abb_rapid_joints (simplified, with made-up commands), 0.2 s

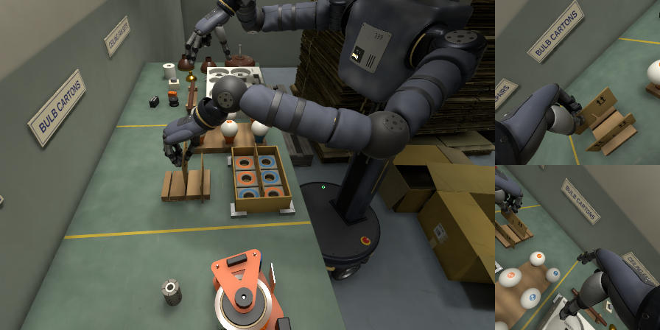R joints 76 35 -52 104 -128 101 -128, 581 -153 261, 0 0 -100, 100 0 0, 96, tips 15 -12 123, 23 106 124, 6 106 125, -10 41 66, -21 39 60. L joints 74 26 -65 66 60 -59 12, 732 129 135, 9 -3 -100, -91 42 -9, 0, tips 15 -39 124, 21 -53 126, 4 -51 124, -13 -48 122, -27 -49 110. Torso joints 700. Camera 774 657 574, -28 -68 -67, -94 35 4
T_ROB_R: MoveAbsJ [76.5,34.6,-52.4,104.4,-128.1,101.4,-127.9], v10, fine, tool0;
T_ROB_R: g_MoveTo 96.0;
T_ROB_R: Set_thumb [15.0,-12.3,123.0];
T_ROB_R: Set_index [23.2,105.5,124.3];
T_ROB_R: Set_middle [6.1,106.3,125.3];
T_ROB_R: Set_ring [-9.8,40.5,66.1];
T_ROB_R: Set_little [-21.5,38.8,59.9];
T_ROB_L: MoveAbsJ [73.8,26.0,-64.7,66.2,60.5,-58.6,12.0], v10, fine, tool0;
T_ROB_L: g_MoveTo 0.0;
T_ROB_L: Set_thumb [15.3,-39.1,123.6];
T_ROB_L: Set_index [20.8,-52.9,125.9];
T_ROB_L: Set_middle [4.4,-51.0,124.4];
T_ROB_L: Set_ring [-12.6,-47.6,121.9];
T_ROB_L: Set_little [-27.3,-49.1,109.5];
Set_torso [700.0];

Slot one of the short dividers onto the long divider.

T_ROB_R: MoveAbsJ [76.5,34.5,-52.4,104.3,-128.2,101.4,-128.0], v10, fine, tool0;
T_ROB_R: Set_thumb [14.9,-12.0,123.1];
T_ROB_R: Set_index [22.6,105.6,124.3];
T_ROB_R: Set_middle [5.4,106.3,125.3];
T_ROB_R: Set_ring [-9.8,40.7,66.1];
T_ROB_R: Set_little [-21.3,38.8,59.8];
T_ROB_L: MoveAbsJ [74.7,28.8,-62.7,70.8,66.1,-61.1,4.3], v200, fine, tool0;
T_ROB_L: Set_thumb [17.0,-57.8,116.1];
T_ROB_L: Set_index [19.9,-40.1,120.7];
T_ROB_L: Set_middle [4.5,-47.2,122.2];
T_ROB_L: Set_ring [-11.8,-44.4,120.4];
T_ROB_L: Set_little [-27.3,-49.0,109.5];
